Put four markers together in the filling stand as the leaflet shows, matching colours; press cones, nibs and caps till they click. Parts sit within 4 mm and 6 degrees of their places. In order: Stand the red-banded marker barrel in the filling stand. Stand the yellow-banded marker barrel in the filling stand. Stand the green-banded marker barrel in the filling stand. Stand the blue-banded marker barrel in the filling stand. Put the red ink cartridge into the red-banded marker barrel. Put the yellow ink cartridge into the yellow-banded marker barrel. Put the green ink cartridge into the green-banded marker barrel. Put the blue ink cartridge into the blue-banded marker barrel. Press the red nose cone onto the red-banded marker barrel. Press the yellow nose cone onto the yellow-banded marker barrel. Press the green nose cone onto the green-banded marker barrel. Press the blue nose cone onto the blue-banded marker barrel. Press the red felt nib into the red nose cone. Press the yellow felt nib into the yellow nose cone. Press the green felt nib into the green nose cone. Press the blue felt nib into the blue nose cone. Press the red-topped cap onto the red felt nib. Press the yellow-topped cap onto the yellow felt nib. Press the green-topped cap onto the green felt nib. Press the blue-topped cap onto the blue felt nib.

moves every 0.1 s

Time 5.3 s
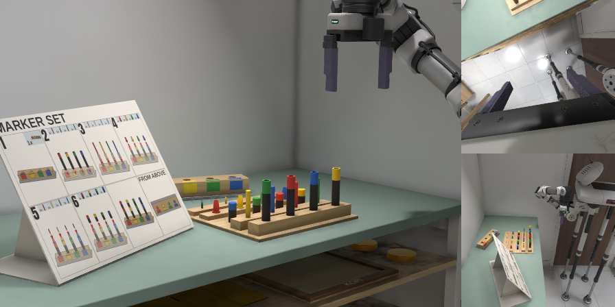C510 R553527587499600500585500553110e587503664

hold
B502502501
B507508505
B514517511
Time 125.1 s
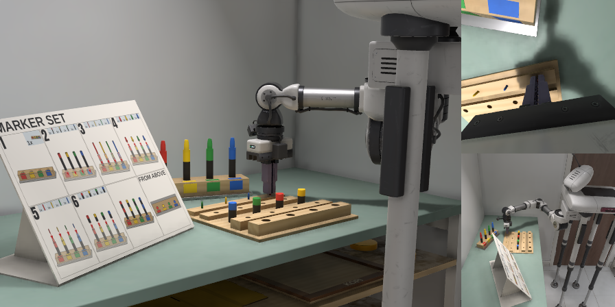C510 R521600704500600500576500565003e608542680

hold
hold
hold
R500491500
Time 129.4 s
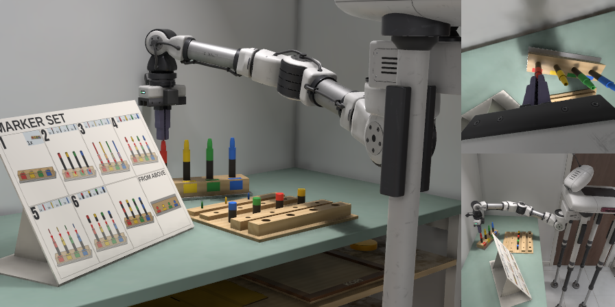C510 R456568714499600500576501565003e535528675

R499513500
R499502501500500500500
hold
hold
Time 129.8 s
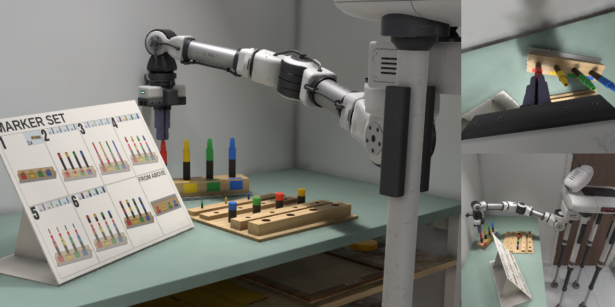C510 R456568715499600500576501565003e535528675

R500502499
hold
hold
R500502500499500499515
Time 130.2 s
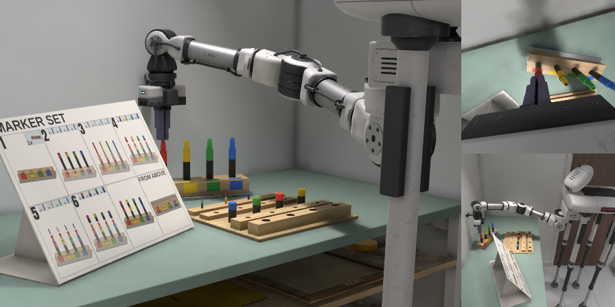C510 R456568714499600500576501565003e536528675

R500501500
hold
hold
R500499500
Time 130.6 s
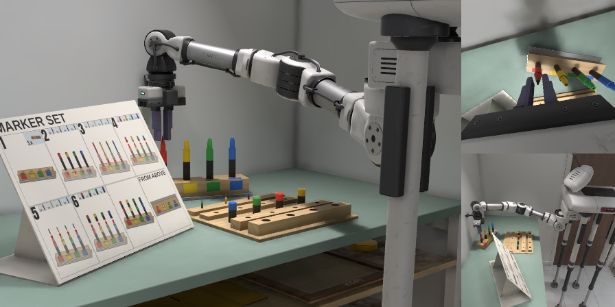C510 R456568714500600499576500565018e535528675

hold
hold
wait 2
R500490500
R501481499
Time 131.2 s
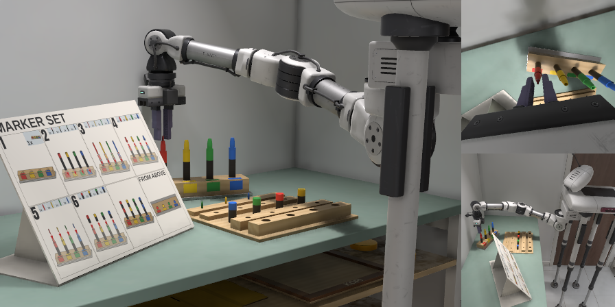C510 R456568714500600499576500565018e534528674

R508480493
R517488486
R528498478
R536507470
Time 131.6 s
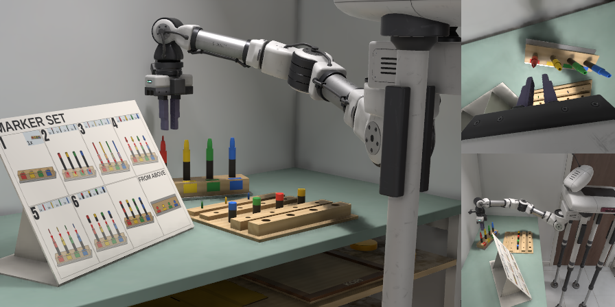C510 R462562709500600500576500565018e545524678

R540515467500500500500
R540520466
R539524467
R538527468
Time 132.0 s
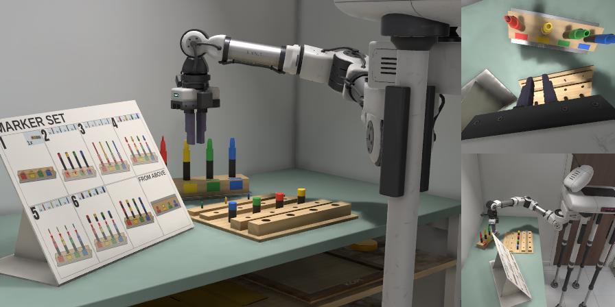C510 R479570695500600501576500565018e568526684

R536531470
R532534472
R525537478
R517536485
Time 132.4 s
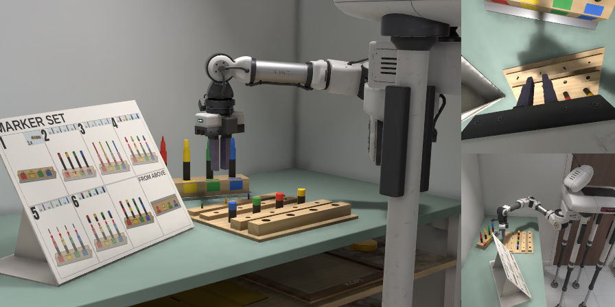C510 R491582684500600500576500565018e583532685

R509529492
R503520497
R501511499500500500500
R500506500
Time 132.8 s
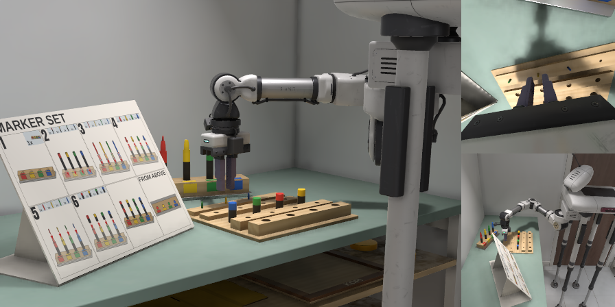C510 R495593681500600500576500565018e585537685

hold
hold
hold
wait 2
R499506500
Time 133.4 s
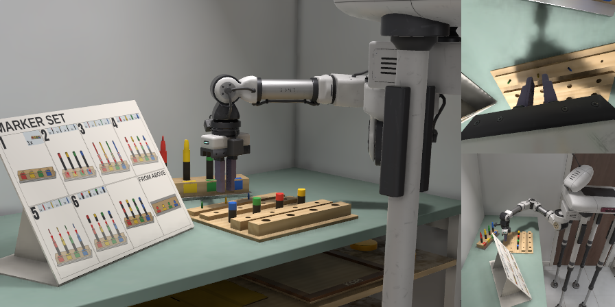C510 R495594681500600500576500565018e585537685

R499512500
R499513500
R500510500
R500506500
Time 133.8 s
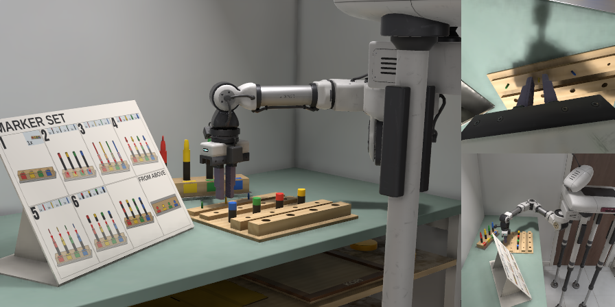C510 R494598681500600499576500565018e585539686

R500504500500500500482
R500502500
R500502500
hold
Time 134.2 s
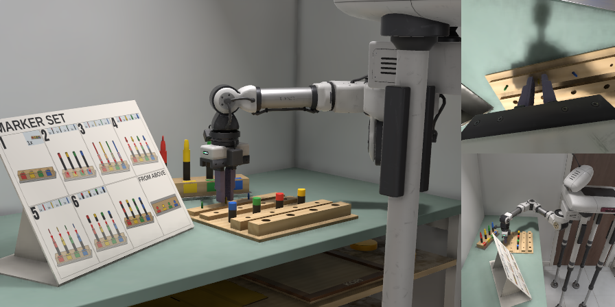C510 R494600681500600499576500565008e585540686

hold
hold
hold
hold
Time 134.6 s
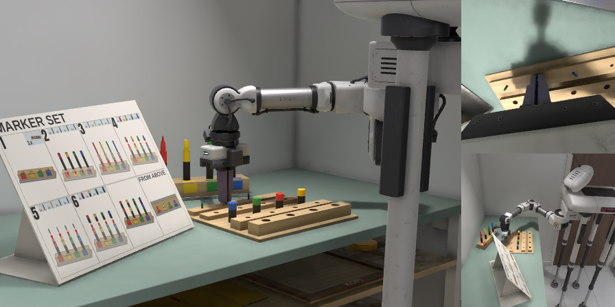C510 R494600681500600499576500565003e585540686

R500489500
R499478501
R496468507
R491464515
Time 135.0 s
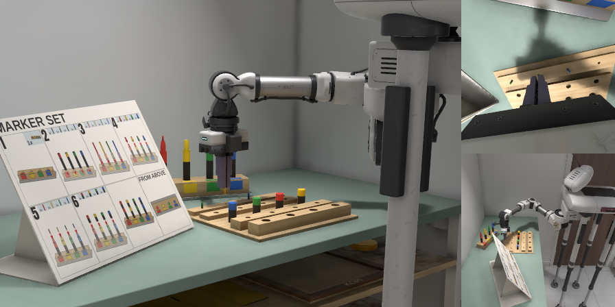C510 R493590683500600500576500565003e584536685

R485461524
R480461530
R478462534
R477464535
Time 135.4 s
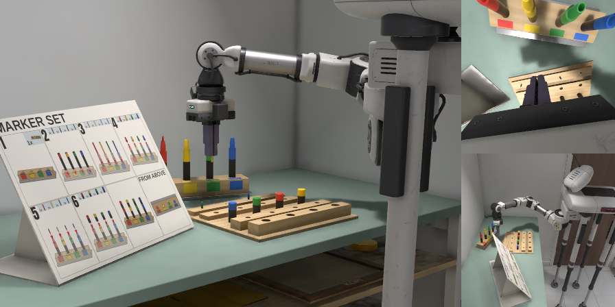C510 R485573696500600499576501565003e575529684

R476466536
R475468537
R475473538
R476479537
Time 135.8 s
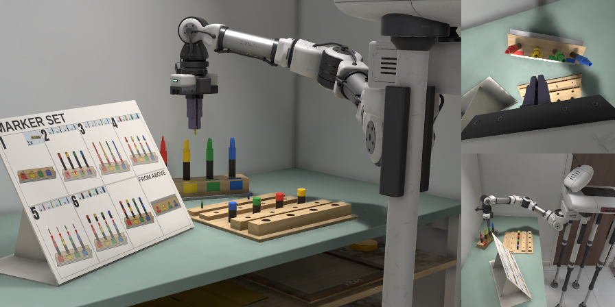C510 R476561710500600499576501565003e559524682

R482491529
R488504519
R494512510
R498514504500500500500
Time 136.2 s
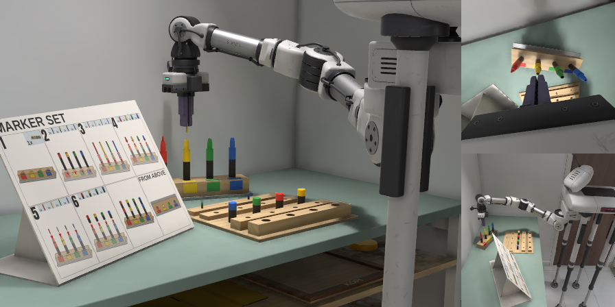C510 R470560719500600500576500565003e548524679

R499511500
R500507500
hold
hold
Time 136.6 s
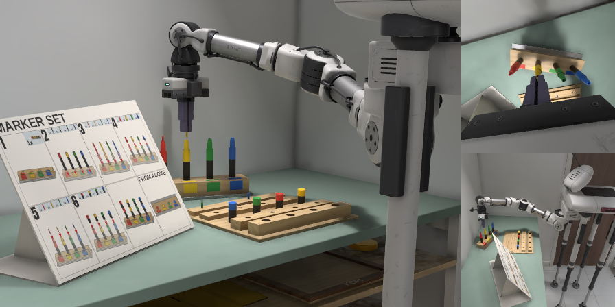C510 R470564719500600499576501565003e549526680

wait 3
R500501500
R499502500
R499504500
R499505500
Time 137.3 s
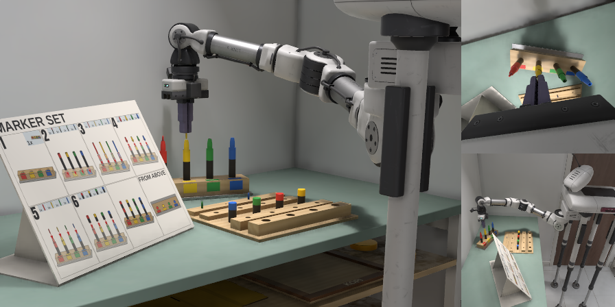C510 R470564719500600499576501565003e548526680

R500506500
R500506500
R500506500
R500506500
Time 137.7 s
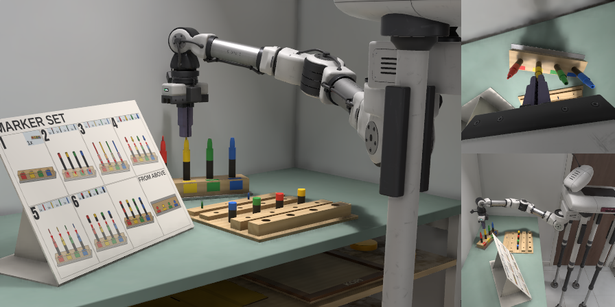C510 R469567719500600499576501565003e549527680

R500506500
R500505500
R501506500
R501509500
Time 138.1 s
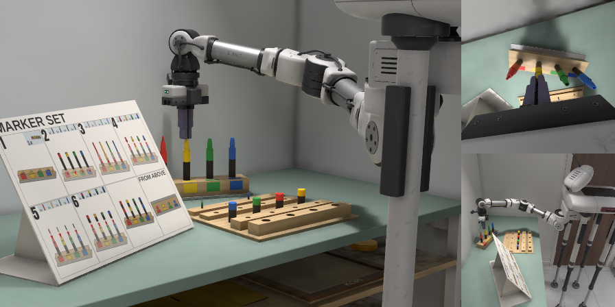C510 R470568719499600500576501565003e550528681

R500511501
R499513501
R499514501
R500502501
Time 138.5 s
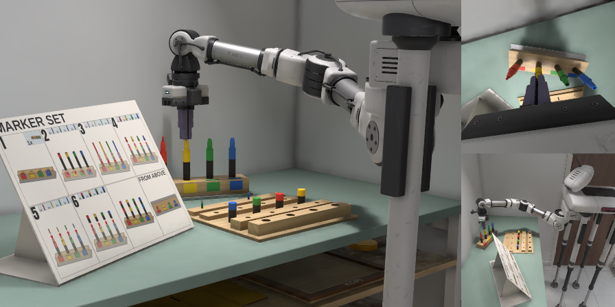C510 R470568719499600500576501565003e550528681

hold
hold
R500502500
hold
hold
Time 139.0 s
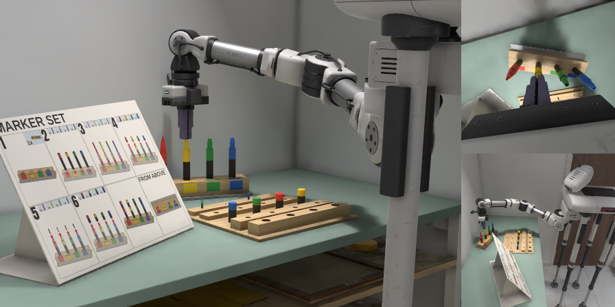C510 R470568719500600500576500565003e549528681

R500501500500500500515
hold
hold
hold
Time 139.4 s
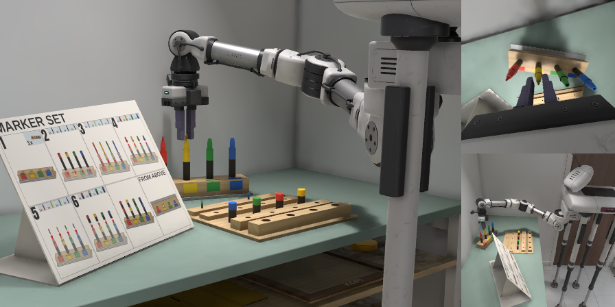C510 R470569719500600500576500565018e549528681

hold
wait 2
R500489500
R500479498
R502477490
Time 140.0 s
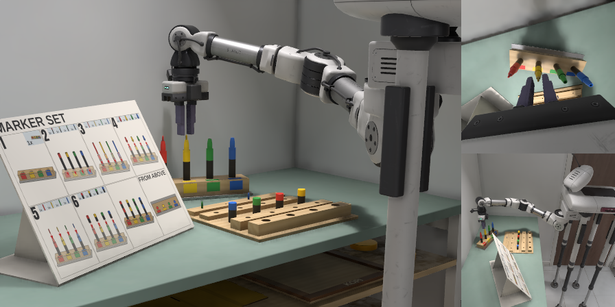C510 R470564719500600500576500565018e549526680

R505484479
R509496467
R510508456
R511518451
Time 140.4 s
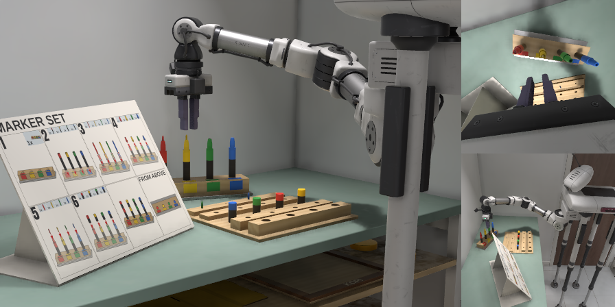C510 R473562706500600500576500565018e558524682

R511523451
R511527453
R511530454
R510533456
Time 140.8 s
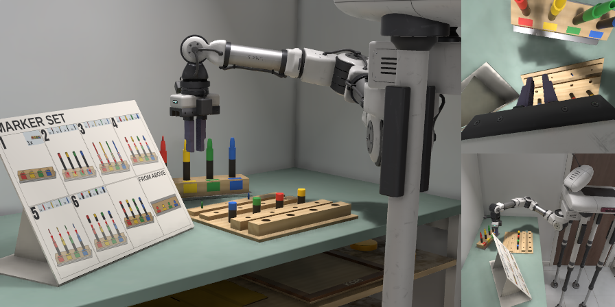C510 R477573686500600500576500565018e567528684

R509534459
R507535466500500500500
R506534475
R503527486
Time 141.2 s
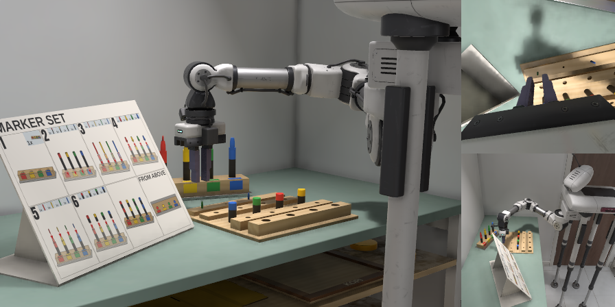C510 R481588671500600500576500565018e570533685

R501519495
R500511499
R500506500
hold
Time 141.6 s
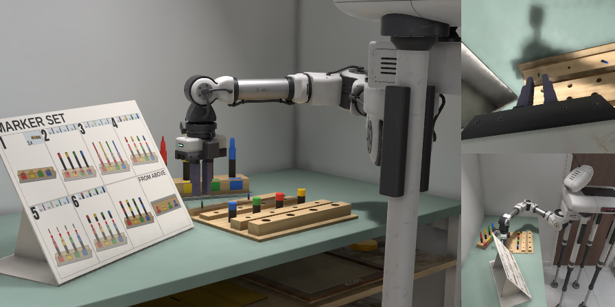C510 R481594670500600500576500565018e570536686

hold
hold
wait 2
R500507501
R500513501
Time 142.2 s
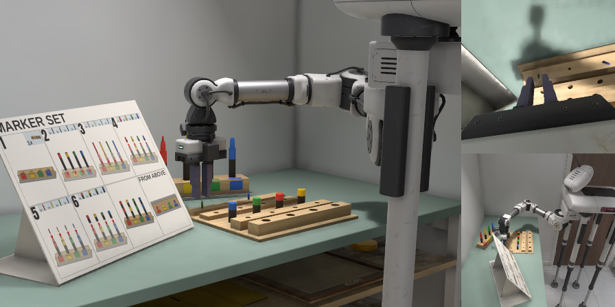C510 R481595670500600500576500565018e570536686

R500513500
R500510500
R500506500
R500504500500500500482
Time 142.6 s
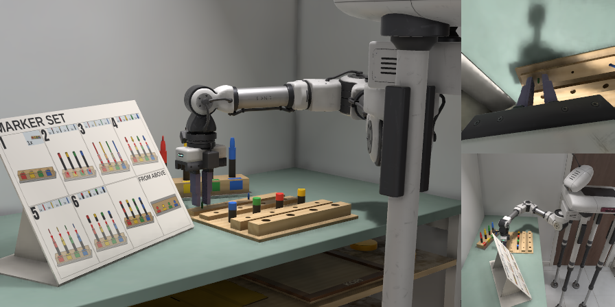C510 R481599670500600500576500565018e570539686

R500502500
R500502500
hold
hold
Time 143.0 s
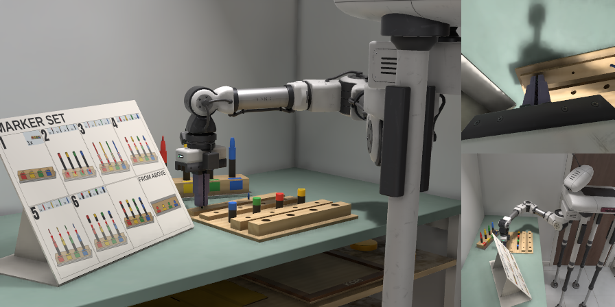C510 R481600670500600500576500565003e570539686

hold
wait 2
R500491500
R500480501
R500471508
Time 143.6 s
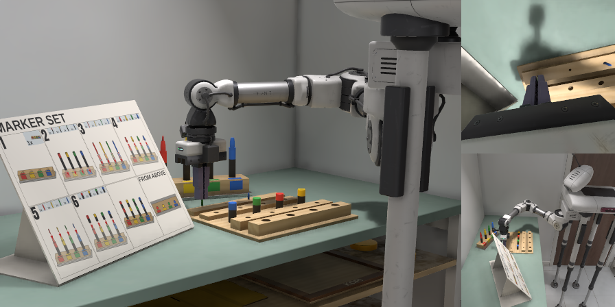C510 R481594671500600500576500565003e570537686

R501468517
R502465528
R502465535
R502466540
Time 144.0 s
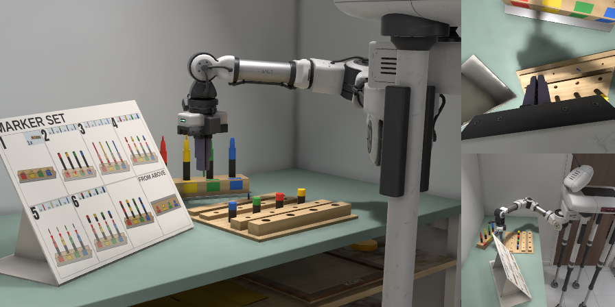C510 R482579683500600500576501565003e572531685

R502468542
R503469544500500500500
R502471545
R502473546
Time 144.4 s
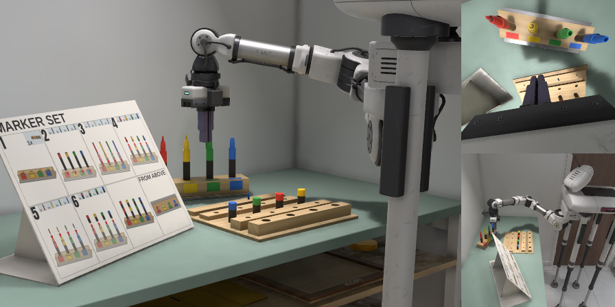C510 R483568699500600499576501565003e570526684

R502475546
R503479545
R502485543
R501497532
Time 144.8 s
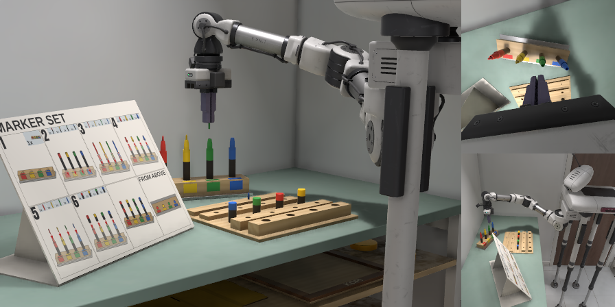C510 R484558720500600499576501565003e563523682

R501507520
R500513509
R500513503
R500510500
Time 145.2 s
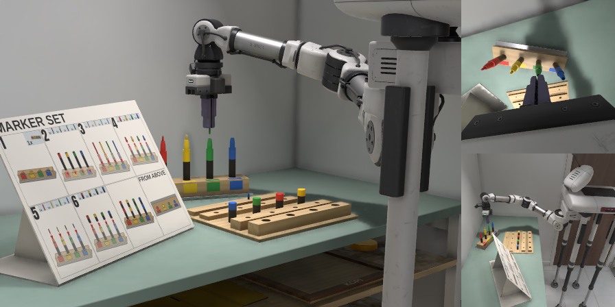C510 R484563724500600500576500565003e561525682

R500506500
hold
hold
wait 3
R500501500
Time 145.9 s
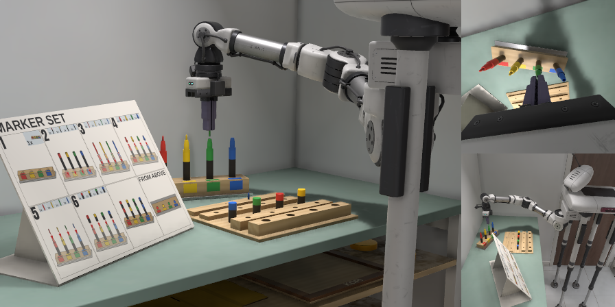C510 R484564724500600500576500565003e562526683

R500502500
R500504499
R500505499
R500506500
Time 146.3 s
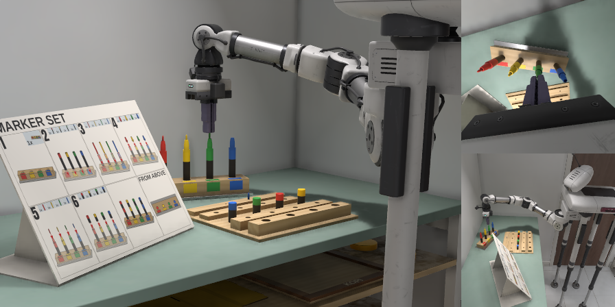C510 R484565724500600500576500565003e562526683

R500506501
R500506500
R500506500
R500505500
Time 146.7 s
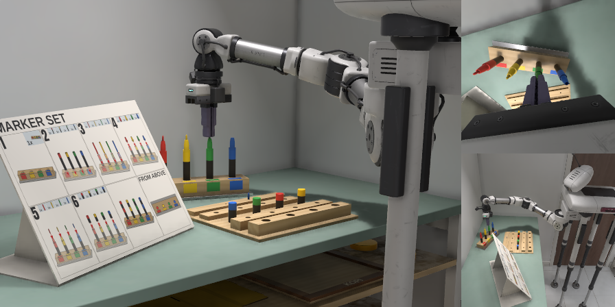C510 R484568724500600500576500565003e563528683

R500505500
R500507500
R500509500
R500511501
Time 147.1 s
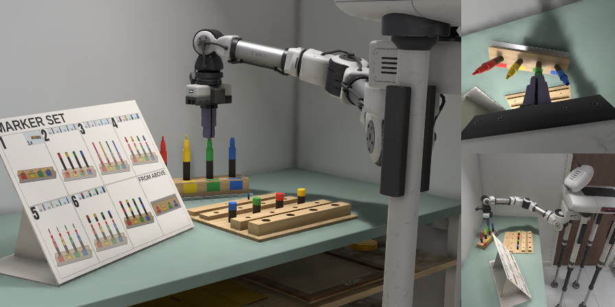C510 R484568723499600500576500565003e563528684

R500513501
R499501501
R500501501
hold
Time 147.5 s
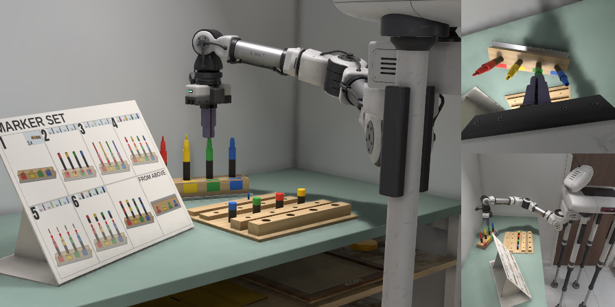C510 R484568724500600500576500565003e563528683

hold
hold
hold
R500501500499500500515
hold
